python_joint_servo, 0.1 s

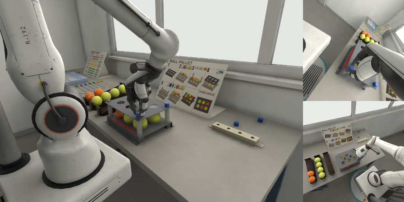R joints 21 -12 139 15 81 -147, 348 22 141, 0 0 -100, 12 99 -1, 5, tips 21 48 176, 22 85 178, 10 63 90, -14 61 79, -31 60 72. Torso joints 474. Base. Camera -85 -450 436, 69 63 -37, 66 -75 -4
arm.servo_j([0.365, -0.210, 2.428, 0.265, 1.419, -2.563])
arm.gripper.move(0.005)
arm.move_thumb(0.021, 0.048, 0.176)
arm.move_index(0.022, 0.085, 0.178)
arm.move_middle(0.010, 0.063, 0.090)
arm.move_ring(-0.014, 0.061, 0.079)
arm.move_little(-0.031, 0.060, 0.072)
torso.move(0.474)
base.move(0.000, 0.000, 0.000)

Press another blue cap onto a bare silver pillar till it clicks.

arm.servo_j([0.363, -0.205, 2.432, 0.272, 1.407, -2.565])
arm.gripper.move(0.000)
arm.move_thumb(0.026, 0.079, 0.164)
arm.move_index(0.027, 0.053, 0.165)
arm.move_ring(-0.015, 0.061, 0.079)
arm.move_little(-0.030, 0.059, 0.073)
